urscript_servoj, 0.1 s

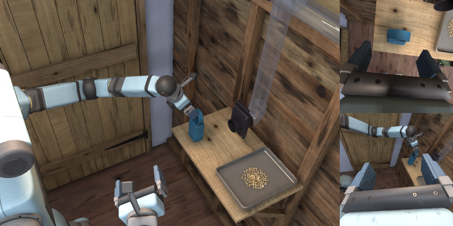R joints 28 44 14 142 -74 67 -26, 367 -254 424, 35 93 -10, 87 -28 40, 94. L joints 66 21 -54 91 -142 95 50, 725 119 204, 55 0 -84, -1 -100 0, 94. Torso joints 427. Camera 214 -710 1140, 33 63 -71, 89 -46 0
servoj([0.4969, 0.7680, 0.2463, 2.4818, -1.2940, 1.1614, -0.4510]) # right
rq_move(0) # right
servoj([1.1440, 0.3649, -0.9488, 1.5919, -2.4820, 1.6503, 0.8705]) # left
rq_move(0) # left
set_torso([0.427])

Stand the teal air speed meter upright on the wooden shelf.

servoj([0.4977, 0.7684, 0.2464, 2.4826, -1.2937, 1.1610, -0.4500]) # right
servoj([1.1482, 0.3391, -0.9533, 1.5388, -2.4751, 1.6500, 0.8728]) # left
